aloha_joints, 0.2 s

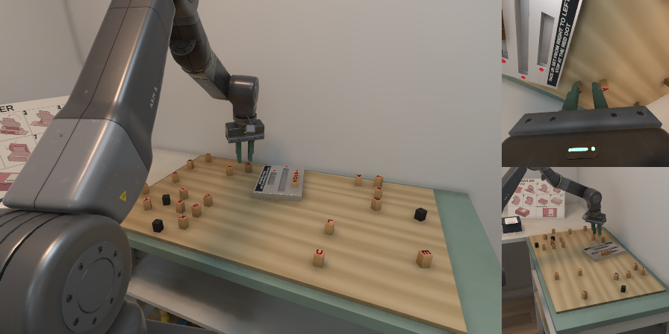R joints -1 57 60 6 53 150, 732 -30 82, 18 9 -98, -46 89 0, 25. Torso joints 497. Camera -87 -232 423, 89 20 -41, 20 -98 -4
[-0.022, 0.992, 1.041, 0.110, 0.928, 2.626, 0.23, 0.497]

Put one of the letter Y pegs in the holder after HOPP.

[-0.073, 1.009, 1.017, 0.133, 0.938, 2.551, 0.23, 0.496]
